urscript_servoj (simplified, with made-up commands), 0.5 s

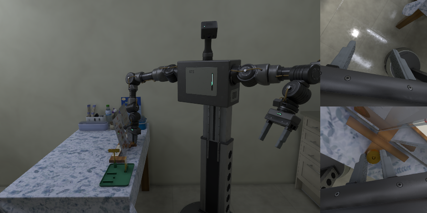R joints 45 85 -118 103 -16 -21 101, 180 -585 42, 5 -7 -100, -7 -100 6, 26. L joints 30 95 -27 125 -59 4 -87, 423 468 381, 43 -27 -86, -53 -85 0, 70. Torso joints 902. Base. Camera 1266 643 705, -74 -64 -23, -65 76 -3
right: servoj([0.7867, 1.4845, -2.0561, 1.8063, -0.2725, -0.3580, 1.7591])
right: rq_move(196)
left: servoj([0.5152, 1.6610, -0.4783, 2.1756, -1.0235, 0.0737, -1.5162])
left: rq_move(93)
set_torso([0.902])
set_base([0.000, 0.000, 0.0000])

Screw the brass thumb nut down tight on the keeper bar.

right: servoj([0.7148, 1.4888, -1.9823, 1.8039, -0.2674, -0.3533, 2.5041])
right: rq_move(161)
left: servoj([0.5153, 1.6623, -0.4790, 2.1769, -1.0223, 0.0736, -1.5153])
set_base([0.000, 0.000, -0.0004])
